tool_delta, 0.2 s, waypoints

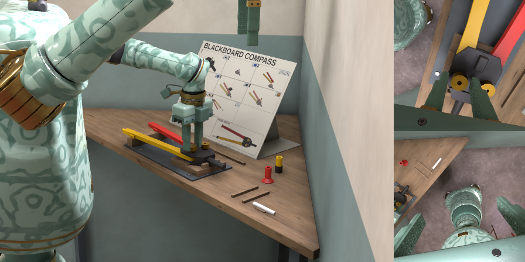R 100 218 1173, 0 100 0, 8 0 -100, 110. L -10 585 1520, -1 100 0, 69 0 72, 32. Base. Camera 662, 0 34 94, 100 0 0

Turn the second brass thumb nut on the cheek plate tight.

R499501500500500500500 L500500500499499389500 B500500500
